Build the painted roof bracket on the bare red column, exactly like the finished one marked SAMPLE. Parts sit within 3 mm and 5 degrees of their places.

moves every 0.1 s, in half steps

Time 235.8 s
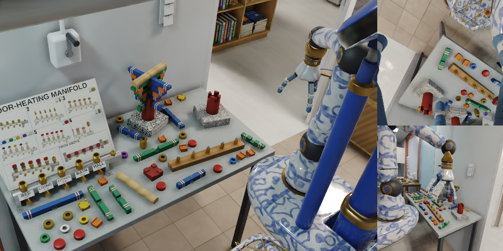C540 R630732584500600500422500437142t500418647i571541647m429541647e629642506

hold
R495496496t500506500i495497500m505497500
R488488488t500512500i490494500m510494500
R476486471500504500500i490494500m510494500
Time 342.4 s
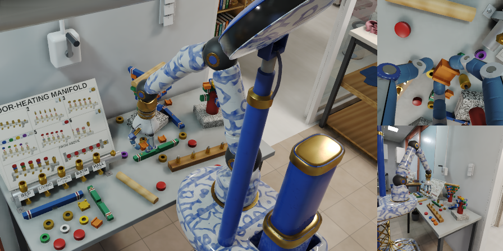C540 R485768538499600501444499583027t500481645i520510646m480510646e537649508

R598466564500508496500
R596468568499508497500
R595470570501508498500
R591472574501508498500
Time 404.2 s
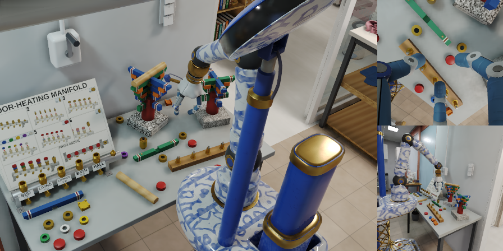C540 R516749571480598508557505582046t500469646i527515647m473515647e557644503

R415534413493454497500
R417534414493454497500
R416536416494452495500
R416536416494452495500
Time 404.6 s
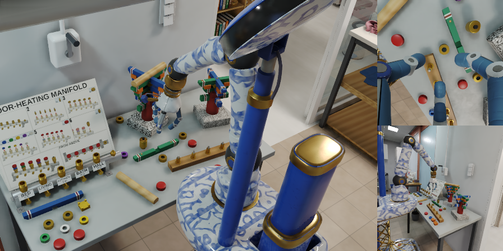C540 R498757552484599498526507596046t500469646i527515647m473515647e551644504

R414538415494452495500
R417538414494454495500
R417538414495454496500
R416538416496454494500
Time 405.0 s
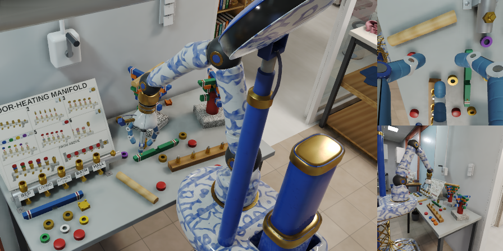C540 R482764536490599491497509600046t500469646i527515647m473515647e540648508

R416540416496456494500
R416542416498458495500
R419542415497462496500
R419544415497464496500
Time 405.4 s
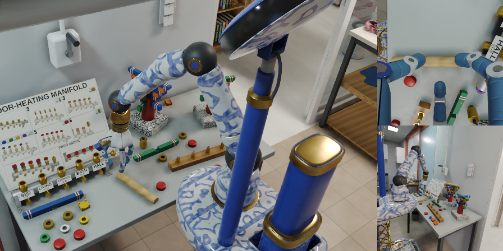C540 R463773516500599487465512593046t500469646i527515647m473515647e524655509

R418546417500466496500e420552495
R418548417502468496500
R424550422501472498500
R431550430498478499500
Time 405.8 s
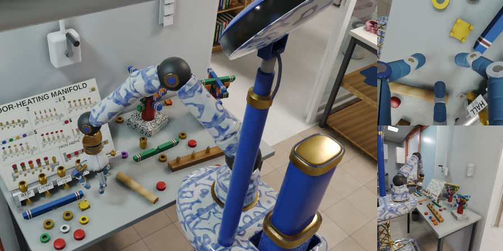C540 R446784499507599488445514582046t500469646i527515647m473515647e506667506

R451542450500486500500
R468532469500492500500
R481524484499496502500
R486520491
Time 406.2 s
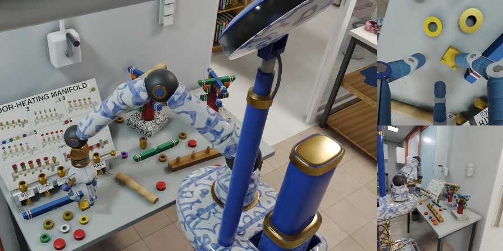C540 R440790493508599488440514579046t500469646i527515647m473515647e498676503

hold
R498504499
hold
hold
R498518499
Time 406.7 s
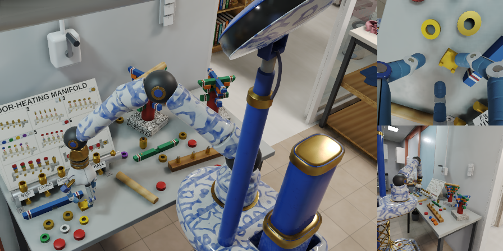C540 R439791492508599488440514579046t500469646i527515647m473515647e497677503

R496534500503498499500
R496540500
R498536499
R500526500
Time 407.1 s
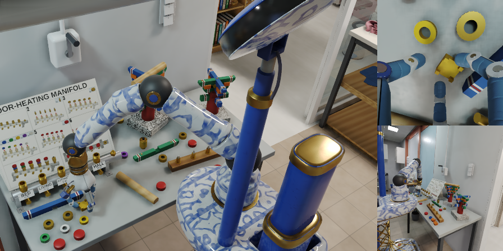C540 R438798492509599490440513579046t500469646i527515647m473515647e494681503

R500520500t500502500i497499500m503498500
R500512500t500508500i493496500m508496500
R499506502t500501500i498499499m503499499
Rt500503499i495497498m505497498
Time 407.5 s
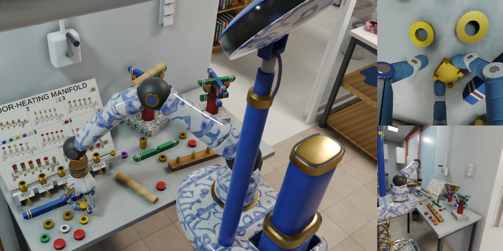C540 R438801493508599490440513579037t500474646i523513647m477513647e493683503

Rt500502499i496498498m505498498
Rt500504499i495497499
hold
hold
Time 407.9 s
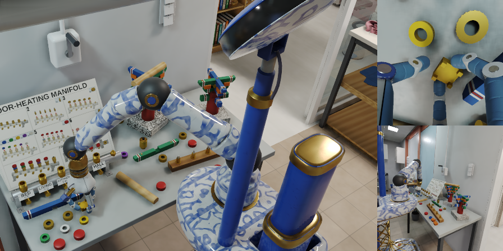C540 R438801493508599490440513579034t500476645i523512646m478512646e493683503

Rm504499499
R500496500
R500490500
R501480498
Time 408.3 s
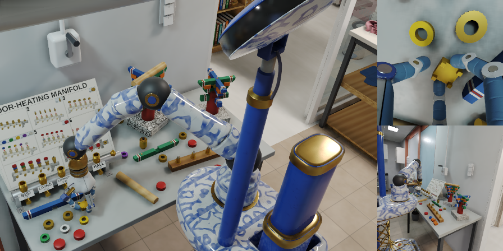C540 R438800493508599490440513579033t500476645i522511646m478511646e493682503

R501474498
R502472501
R502476501
R500484500
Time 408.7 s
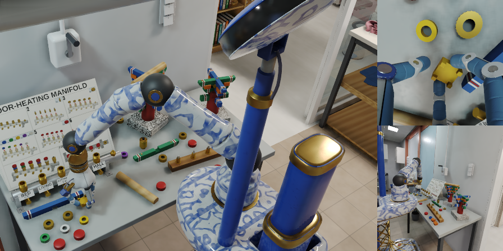C540 R438794492508599490440513579033t500476645i522511646m478511646e496679503

hold
hold
hold
hold
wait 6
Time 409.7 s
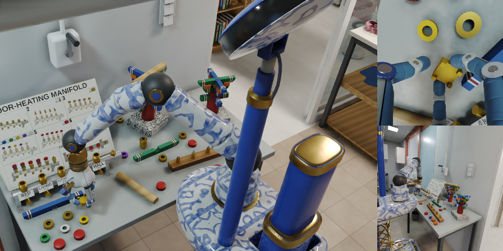C540 R438793492508599490440513579033t500476645i522511646m478511646e496679502

R506490505
R517478510
R534466521
R552460531500502500500
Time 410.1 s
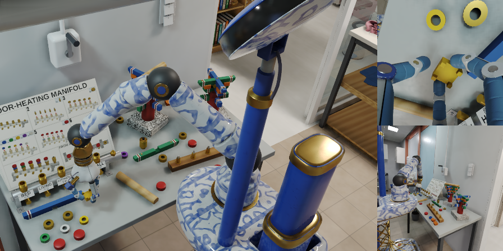C540 R443788495508599490440513579033t500476645i522511646m478511646e499674504

R573454548
R589452560500504500500
R594452567
R597456571501506498500
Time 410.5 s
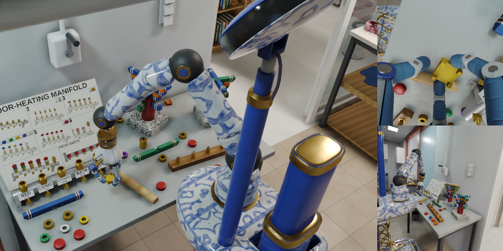C540 R459779506507599489442513580033t500476645i522511646m478511646e515661508

R595458574499506497500
R595460576499506497500
R591462579501506498500
R590462580501506498500
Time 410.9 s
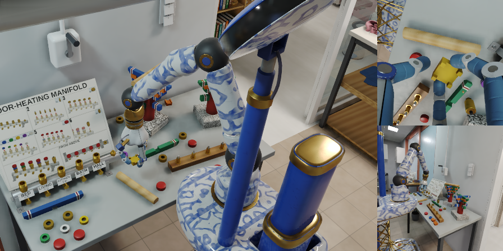C540 R482769524506599489446512583033t500476645i522511646m478511646e531651509

R589462582501508498500
R588464586501508498500
R585466587499508497500
R583466590499508497500
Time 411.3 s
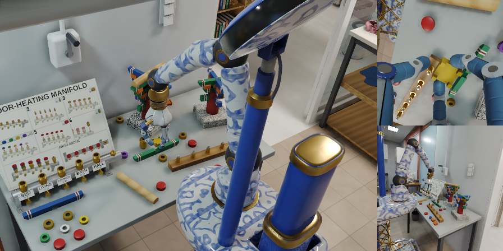C540 R500761541505599488451513586033t500476645i522511646m478511646e544647508

R580466593501506498500
R579466595503506499500
R578468597501508498500
R574470600501508498500
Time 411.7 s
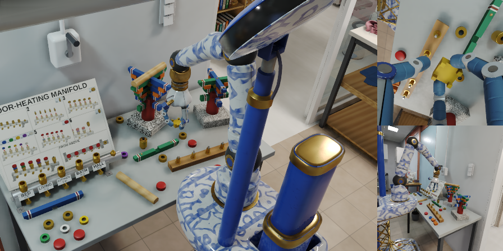C540 R517754561504599488455513589033t500476645i522511646m478511646e550646510

R572472601501508498500
R569472601500508500500
R568472603500506500500
R565474606503506499500
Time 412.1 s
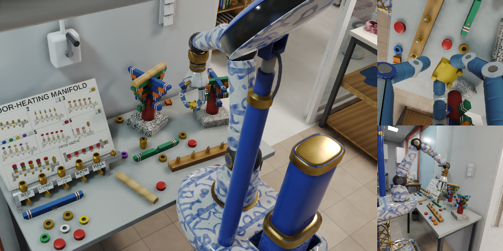C540 R532747582504599487460513591033t500476645i522511646m478511646e552649519

R562474607503506499500
R561476609502506501500
R560480611502506501500
R558482612503506499500
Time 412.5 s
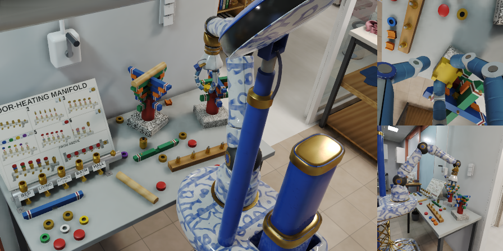C540 R544743602503599487463513592033t500476645i522511646m478511646e553655533

R551486611503506499500
R546492604
R537500582502502501500
R524506556502502501500
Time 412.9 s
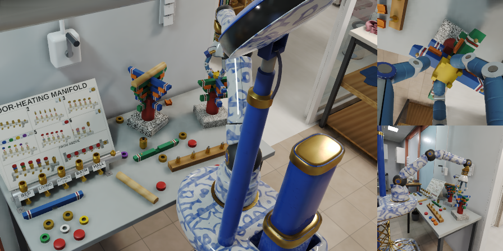C540 R554741624503599487466513593033t500476645i522511646m478511646e555668550

R512510535
R507512523
R503508512
hold
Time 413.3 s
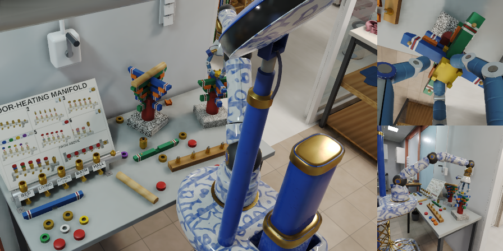C540 R556742628503599487466513593033t500476645i522511646m478511646e556674555

R500502500
hold
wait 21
R500506500501500498500
R500510500
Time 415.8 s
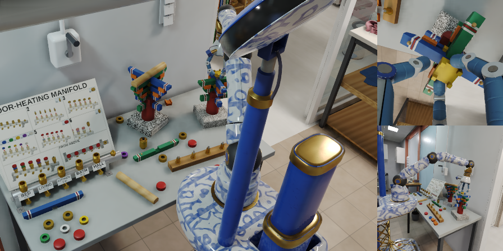C540 R556742628503599488467512593033t500476645i522511646m478511646e556674554

R498512499503502499500
R500512500503502499500
R500510500501500498500
R500510500
